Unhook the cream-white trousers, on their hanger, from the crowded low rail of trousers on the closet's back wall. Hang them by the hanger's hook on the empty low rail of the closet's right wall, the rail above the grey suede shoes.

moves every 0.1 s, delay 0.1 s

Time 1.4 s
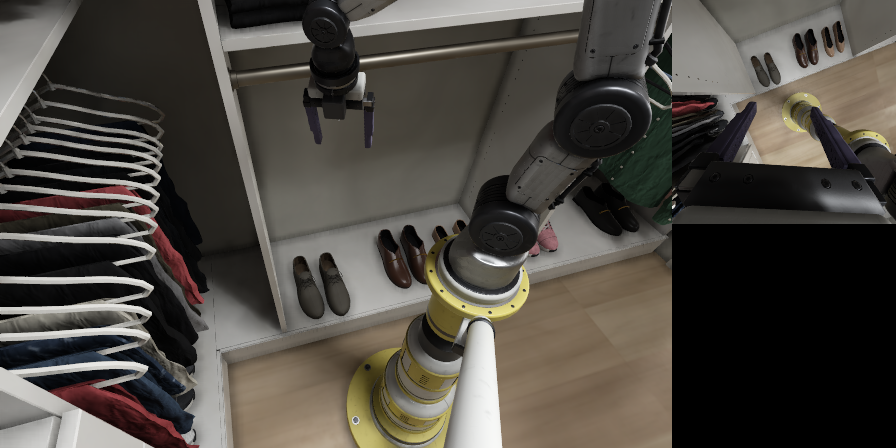C549 R502602389509595529598496480080e555509342

hold
R497500498501498500500
R493500495501496500496
R485499491503492500500
R477499486505488500497
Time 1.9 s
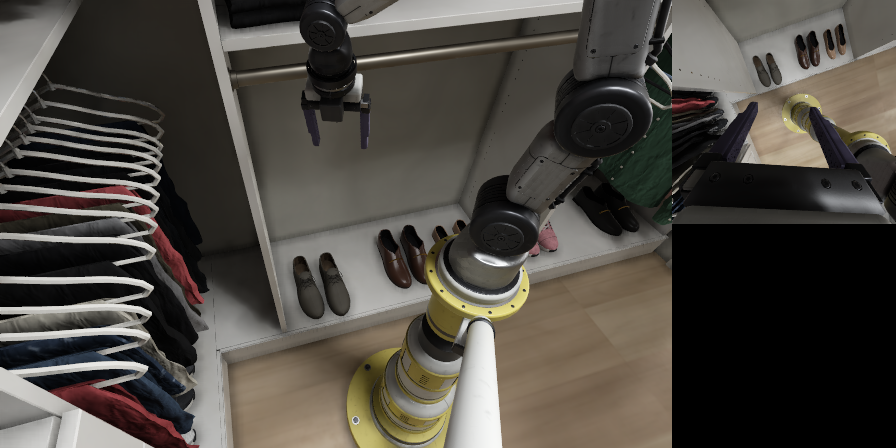C549 R500602387508595531599497485076e554509342

R472499482506485500500
R470499481506483500496
R469499481506483501500
R468498481506483502497
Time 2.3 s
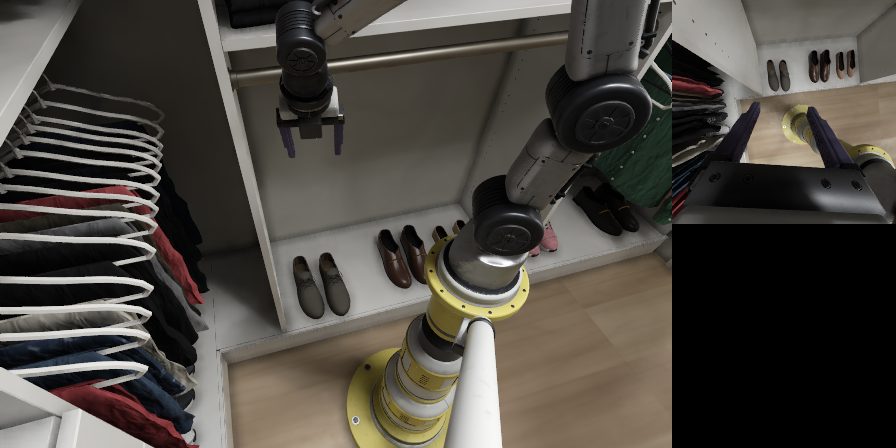C549 R488601380500591541600497507069e551509341

R467498480506482502500
R468499480505483502497
R468499480505483503500
R468499479506483503496
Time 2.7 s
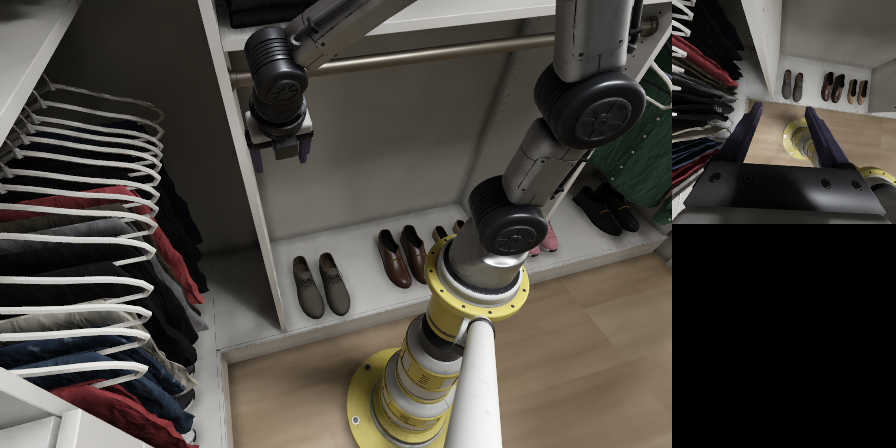C549 R473600372486587547595497532063e546510340

R468499479506483503500
R468498479505483504497
R467498479504482504500
R467498479504482504497
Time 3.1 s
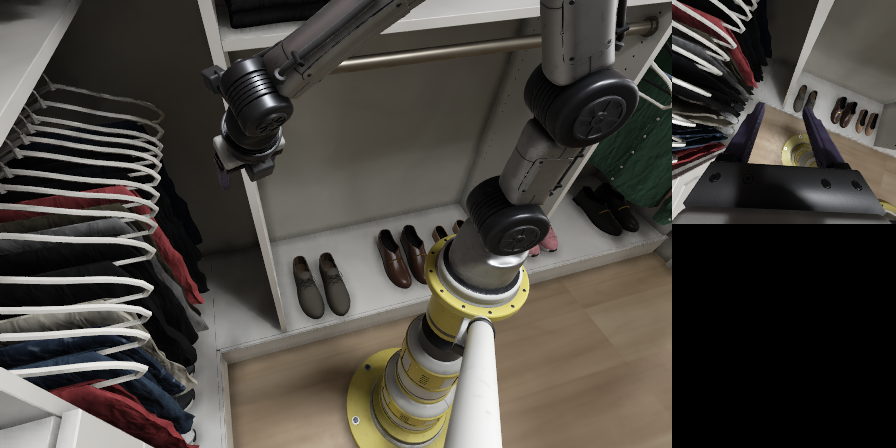C549 R459600362469582549583498556056e541511338

R467498478504483505500
R468499478504483505496
R468498477504483506500
R468498477504483506497
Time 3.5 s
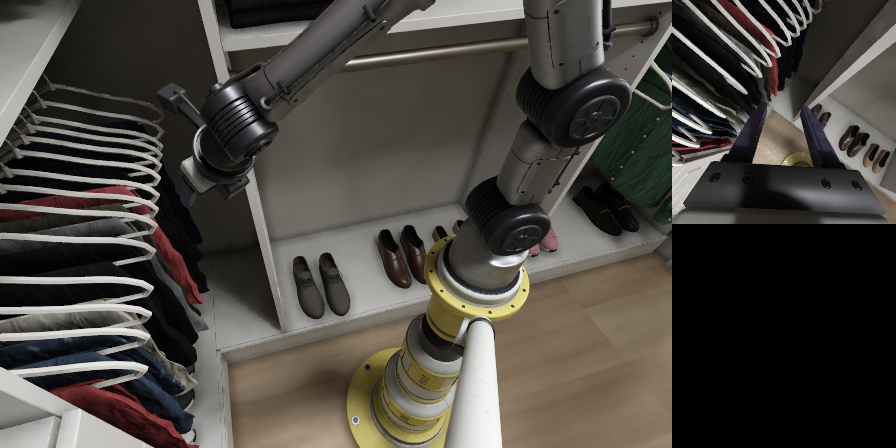C549 R445599353452576544566498575049e537513336

R468498477503483506500
R467498477502483506497
R468498477502482506500
R468498476502482506496
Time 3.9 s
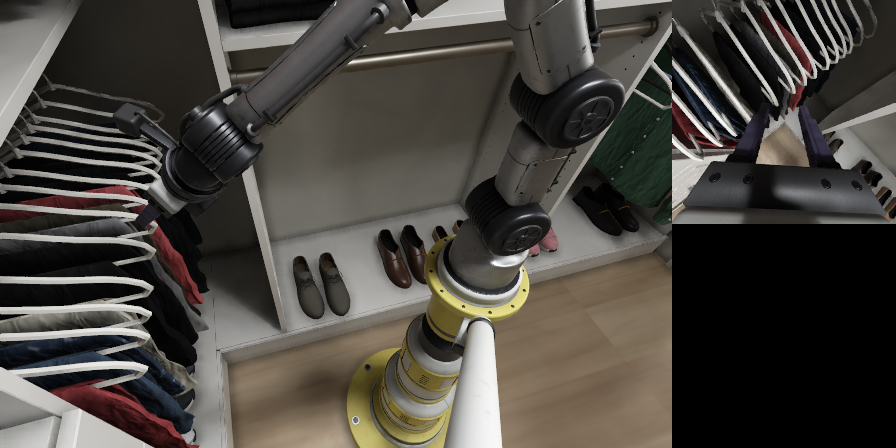C549 R430598343436569533545499589043e532515334

R468497476502483507500
R469498477501483507500
R469499478500483506500
R469501479500483505495
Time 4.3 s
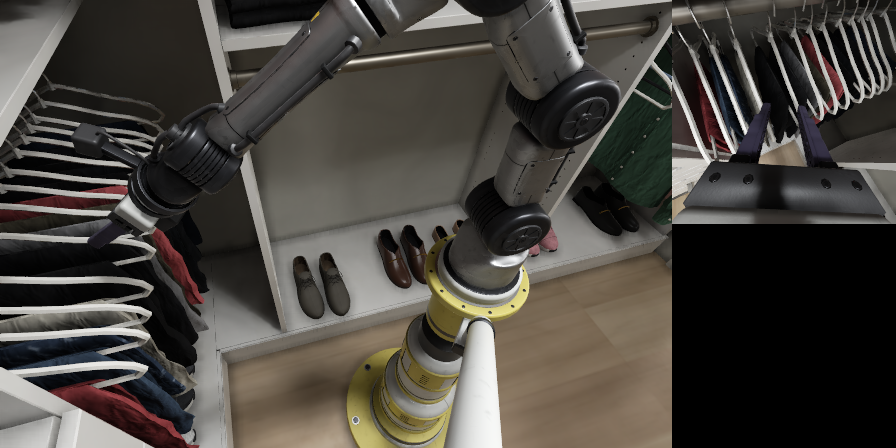C549 R416597333423562516520500598039e526519333

R470503481500482505500
R472504482500482505500
R473506485500482504500
R475508487500483503500
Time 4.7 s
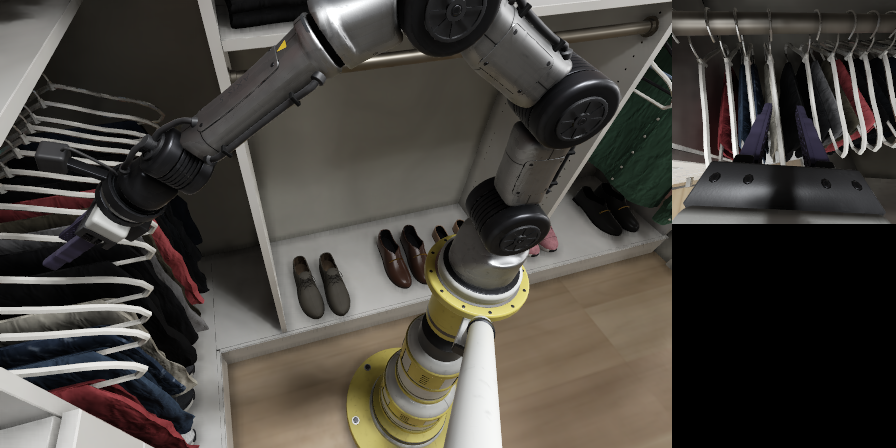C549 R403599325418557495494500600034e519526335

R480507491499486502500
R486504494499490501497
R493502497500494501497
R498501499500498501497
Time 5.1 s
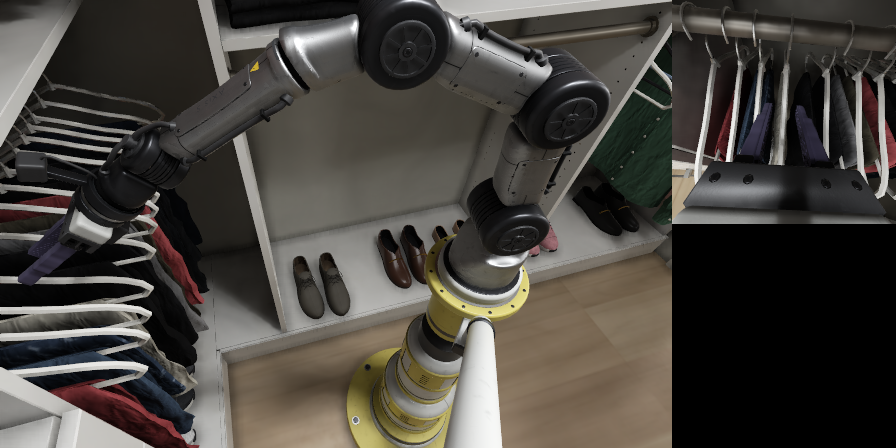C549 R396602322419555479475500597031e512535337

R499499500
hold
hold
hold
R498502499500500501500
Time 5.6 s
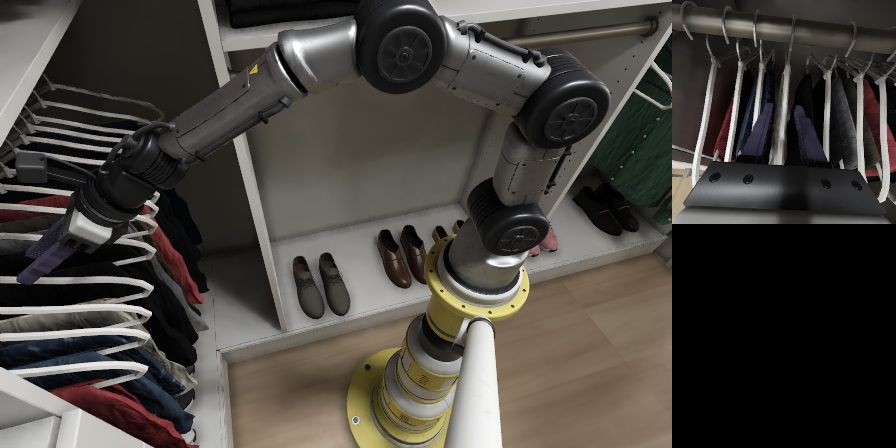C549 R395602322419554478474500597031e512536337

R495504498499500503500
R491507497498500505500
R488510497498501508500
R487511497498501509500
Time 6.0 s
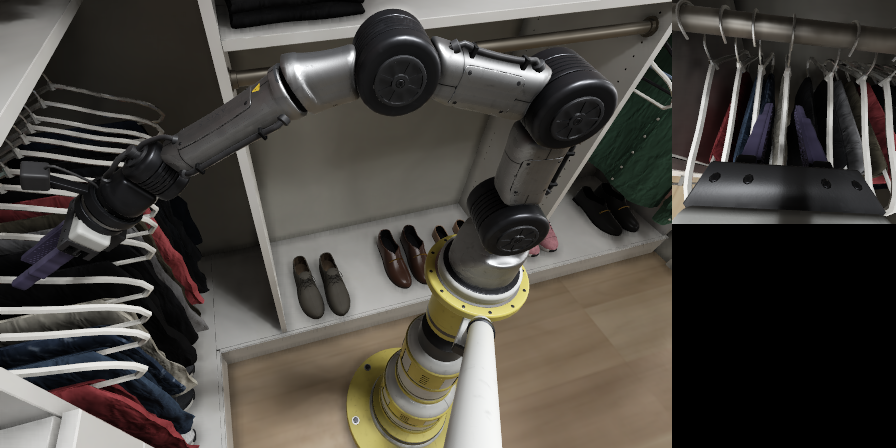C549 R392604321416549478474500597031e512542337

R488511497497500509493
R490508497498500507500
R494505499499501504500
R497501499
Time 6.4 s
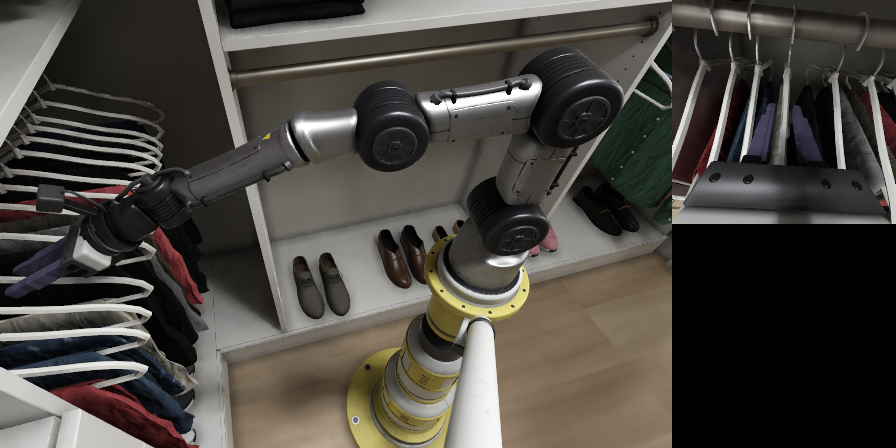C549 R388608319411539477475500597024e513559337

R499500500500500501500
R500500500
R500500500500500500476
hold
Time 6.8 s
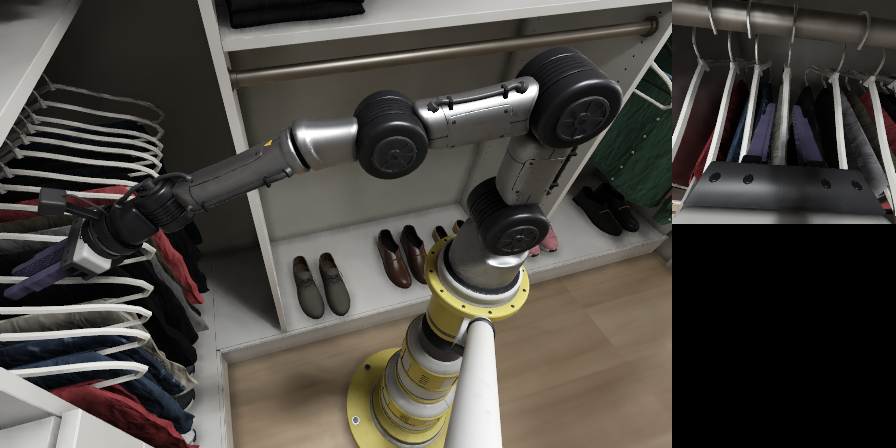C549 R387609319410538477475500597024e513562337

hold
hold
hold
R500496500
R500492500
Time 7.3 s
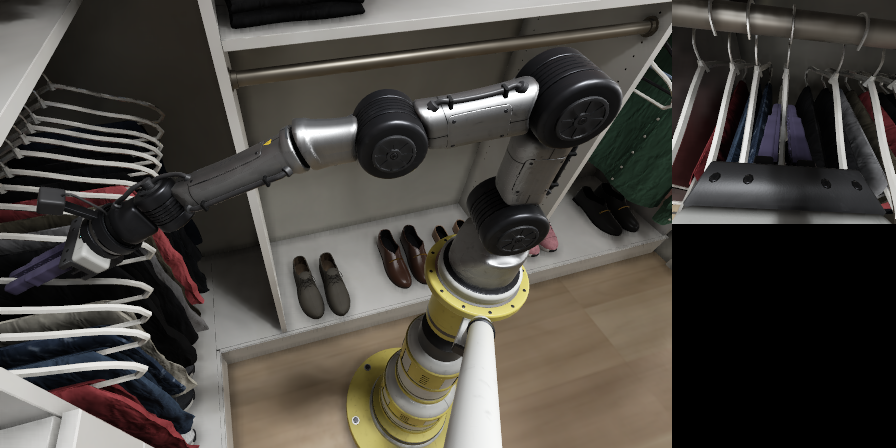C549 R387608319410538477476500597008e513562337

R499488499e499490500
R496485499499500503500e499492500
R494486499e498496500
R494487499499500503500e498500500
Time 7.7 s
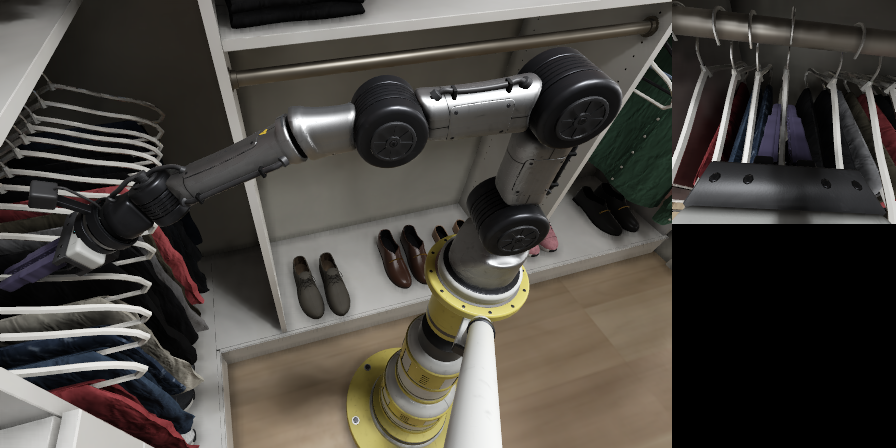C549 R387606319410538477476500597008e512557337

R492487498
R490489497500500503500
R489494497
R487495496499500502500
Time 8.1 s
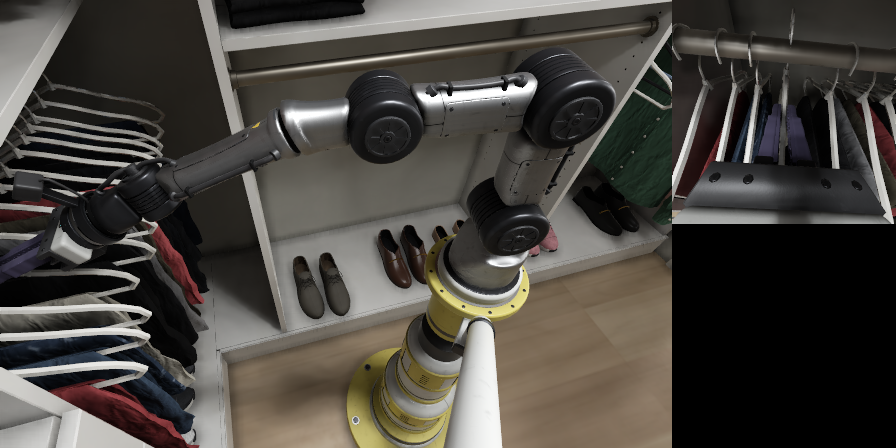C549 R384602319409536477476500597008e510557337

R486499496
R485504496
R488510497501500499500
R494515498501500497500
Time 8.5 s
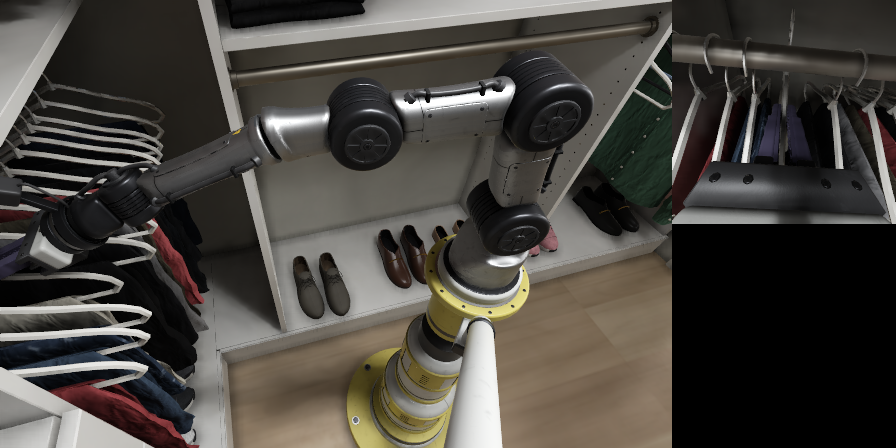C549 R378602317409535477476500597008e504558336

R500516500501500497500
R502512501501500498500
R501505501500500499500
hold
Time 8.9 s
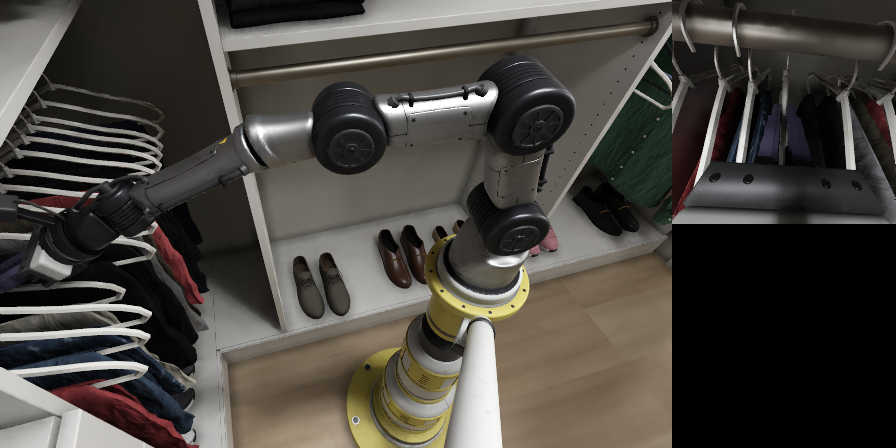C549 R377609317411541478476500597008e501559335

hold
R500497501500500501500
hold
hold
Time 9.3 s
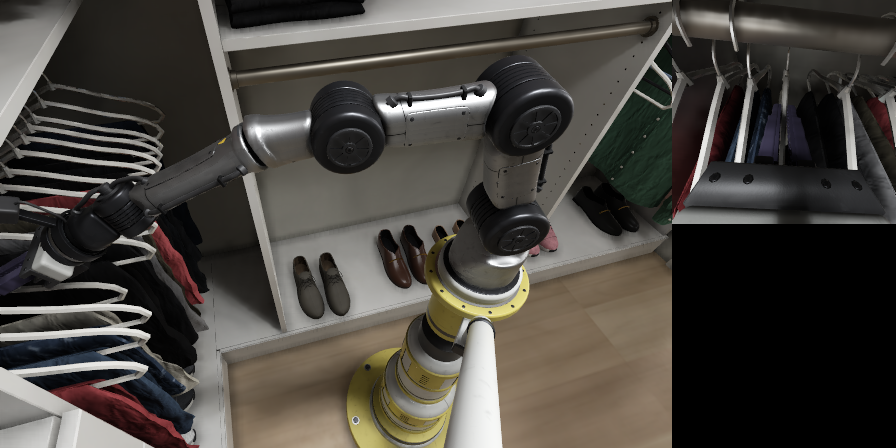C549 R377610317412541478475500597008e501558335

hold
hold
hold
R499498499
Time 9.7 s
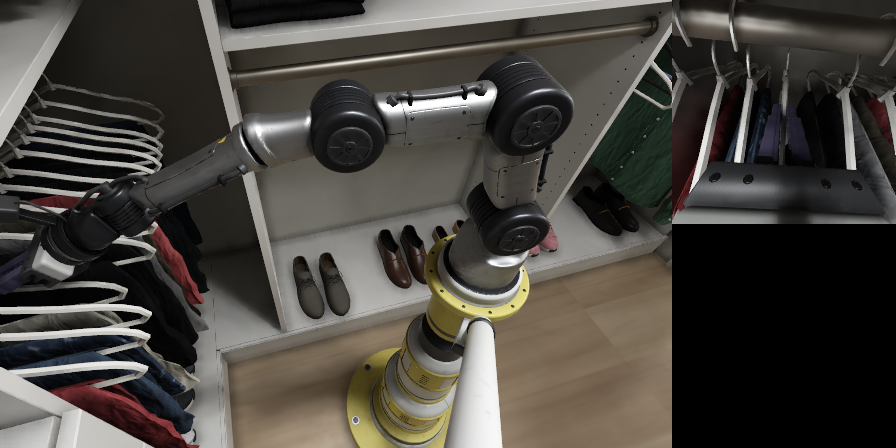C549 R377610317412541478475500597008e501558335

hold
hold
hold
R505501502501500498500
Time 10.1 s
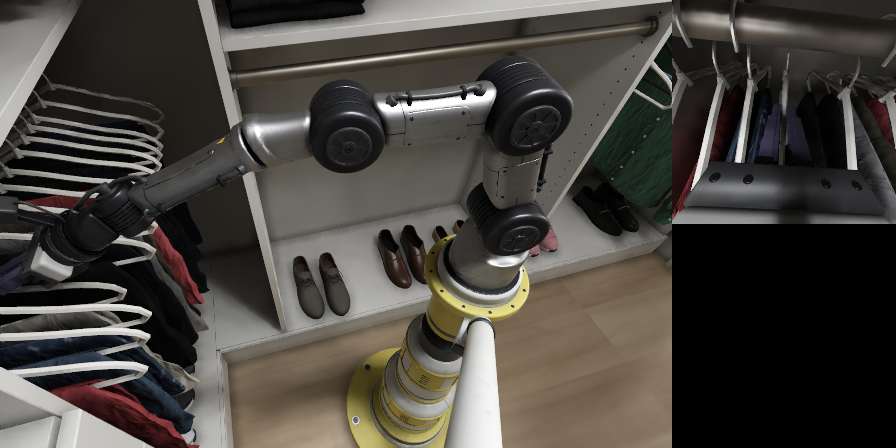C549 R377610317412541478475500597008e500558335

R511505504501500495500
R519509506502500494500
R524510507502500494500
R530507508502500494500
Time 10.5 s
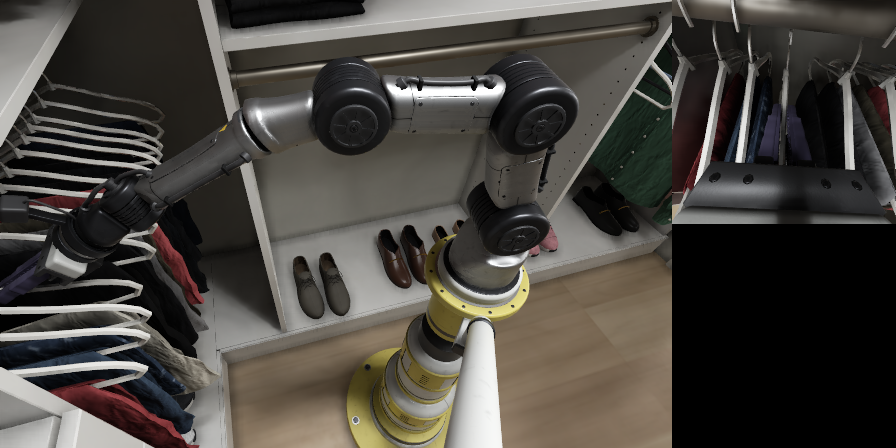C549 R383613318415549479475500597008e502552336

R534503509501500495500
R540499511500500497500
R545497513500500498500
R549497514
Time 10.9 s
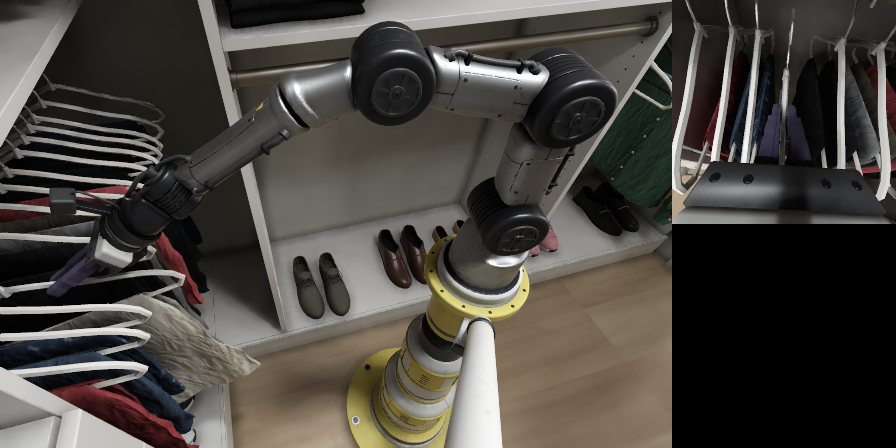C549 R399614322419555479476501597008e511545337

R551499514501500500500
R552500514
R553499514500500499500
R553499514500499499500e544488504
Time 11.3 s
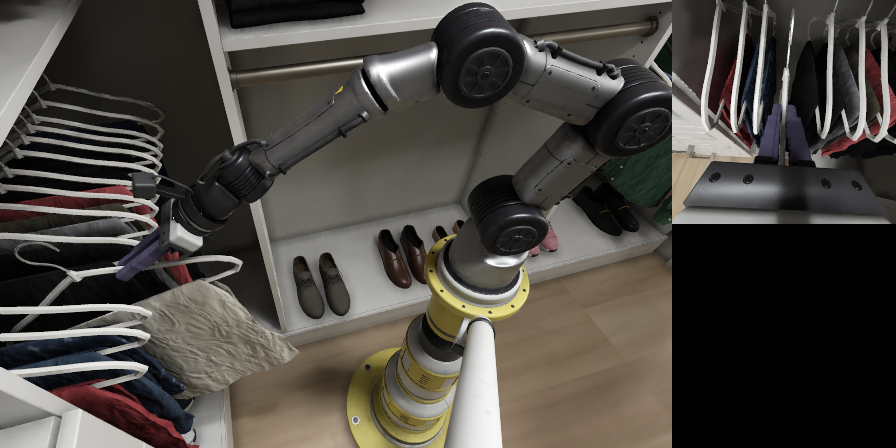C549 R422614328420556480476500597008e532541340

R553500515e542487503
R552499516500499501500e543490501
R551498516e544493498
R549497516e543495495
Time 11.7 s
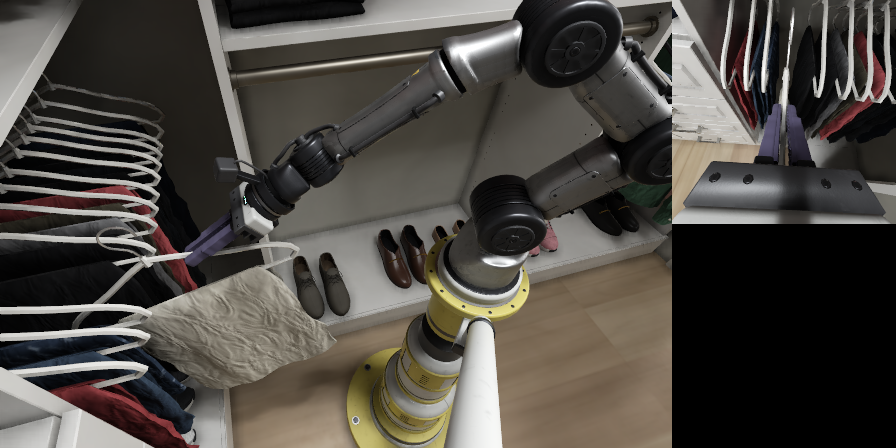C549 R445614334420556479474500597008e551536340

R547498516500500501500e540497492
R543498517500501501500e537498488
R539497518500503501500e533499485
R532495520500506502500e529501483
